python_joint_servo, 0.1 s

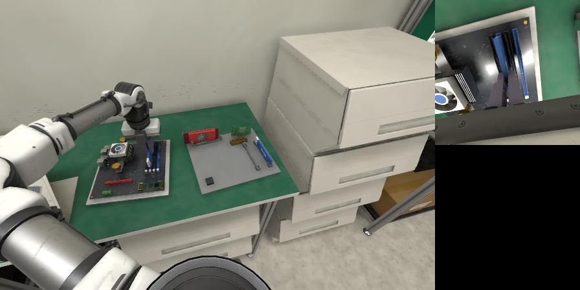R joints -64 100 101 92 -100 -79 -28, 761 182 58, 0 0 -100, 4 -100 0, 5. Torso joints 623. Base. Camera 250 -8 595, 69 -7 -72, -10 -99 0
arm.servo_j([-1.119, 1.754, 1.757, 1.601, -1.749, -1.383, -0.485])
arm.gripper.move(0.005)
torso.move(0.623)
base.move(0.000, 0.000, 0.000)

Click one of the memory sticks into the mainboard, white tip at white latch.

arm.servo_j([-1.118, 1.744, 1.763, 1.601, -1.740, -1.377, -0.486])
arm.gripper.move(0.000)
